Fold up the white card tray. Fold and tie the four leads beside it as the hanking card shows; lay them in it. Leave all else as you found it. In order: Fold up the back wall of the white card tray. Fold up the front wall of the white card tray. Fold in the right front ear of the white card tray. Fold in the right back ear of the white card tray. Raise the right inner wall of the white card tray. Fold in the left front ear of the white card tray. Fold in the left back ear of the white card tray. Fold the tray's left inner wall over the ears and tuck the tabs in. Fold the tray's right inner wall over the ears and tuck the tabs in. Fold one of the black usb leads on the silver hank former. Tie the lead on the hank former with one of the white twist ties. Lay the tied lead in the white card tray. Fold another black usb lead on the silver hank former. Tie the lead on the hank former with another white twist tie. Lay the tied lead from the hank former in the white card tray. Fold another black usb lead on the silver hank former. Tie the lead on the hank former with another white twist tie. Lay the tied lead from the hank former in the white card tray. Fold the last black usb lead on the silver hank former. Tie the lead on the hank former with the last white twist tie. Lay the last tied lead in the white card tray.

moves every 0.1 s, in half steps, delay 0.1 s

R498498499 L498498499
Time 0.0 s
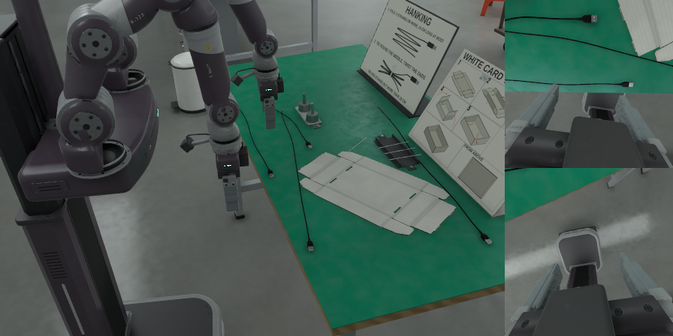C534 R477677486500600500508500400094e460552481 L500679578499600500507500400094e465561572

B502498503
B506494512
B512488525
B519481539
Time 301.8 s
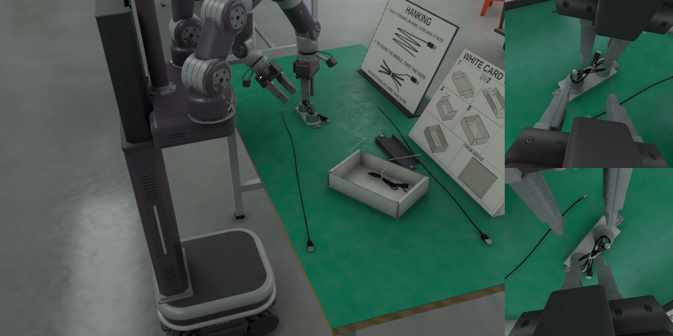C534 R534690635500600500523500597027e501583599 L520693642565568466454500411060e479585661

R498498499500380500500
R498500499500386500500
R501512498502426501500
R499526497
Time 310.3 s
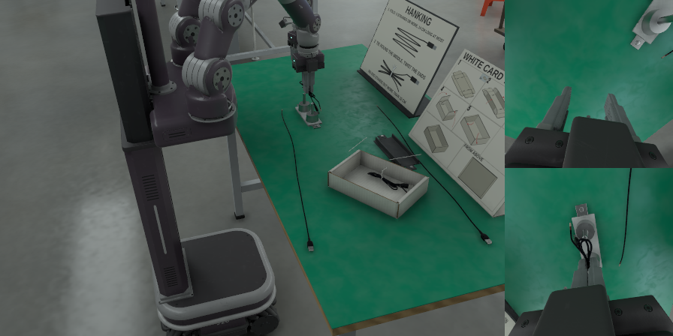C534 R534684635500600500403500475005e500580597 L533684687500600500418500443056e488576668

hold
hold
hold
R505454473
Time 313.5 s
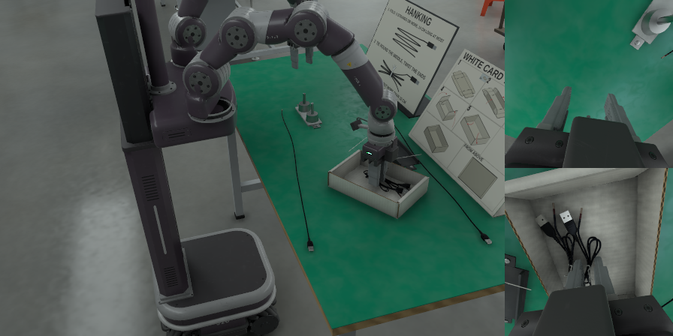C534 R572704529500600500430500428019e526595539 L533684686500600500418500443056e488576668

hold
hold
hold
hold
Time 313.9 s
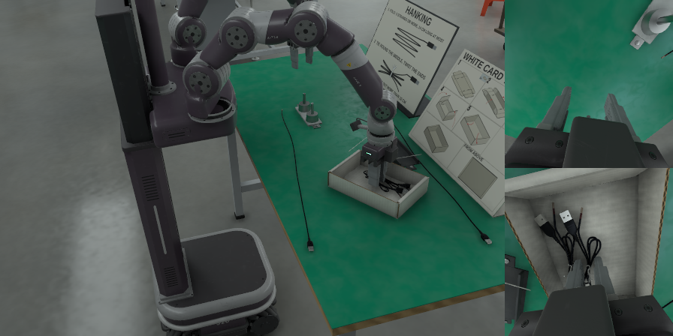C534 R572704529500600500430500428019e526595539 L533684686500600500418500443056e488576668

hold
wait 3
R497444501499500497500 L529500465501528498500
R498394499500498496503 L560500432502556496500
R496386491498492495500 L571500415503570495500
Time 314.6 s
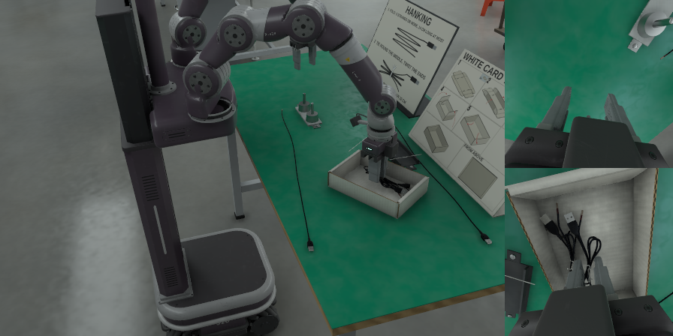C534 R572694529503600500430501428022e522588540 L540684680501600501409501460056e492577664

R492410480497480496508 L572500413503570495500
R492444471498456499500 L573500414503570495500
R491474464497434501509 L571500419503566495500
R491496457495424502500 L543500448500544496500
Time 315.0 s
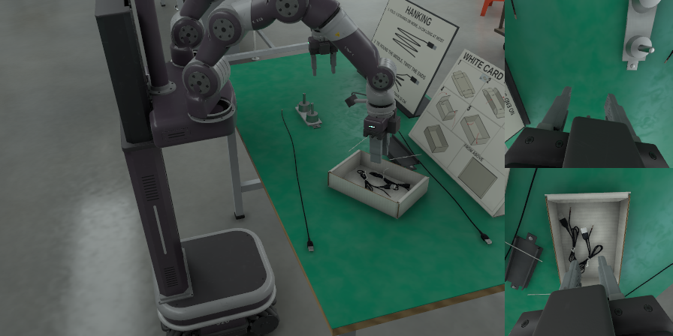C534 R571681523505600499454501411039e516580539 L555685663504600501400504508056e499582655

R490500454495422502508 L515500479
R488500453496422500500 L501498498499504497500
R488500453496420500508
R489502452496420500500
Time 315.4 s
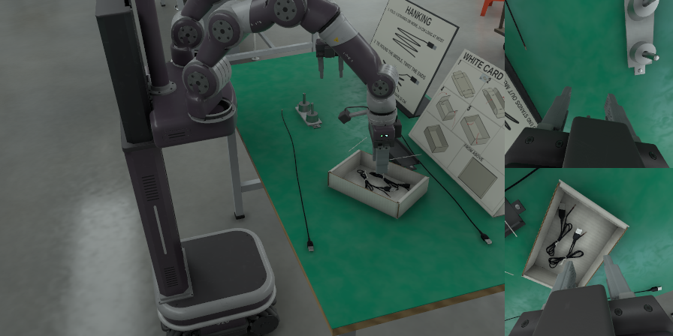C534 R569682513505600498509498400055e516581533 L557685660506600501401506516056e500583653

R490504450494422499500
R490504450493422501500
R489502452493422501500
R489502452493422501500
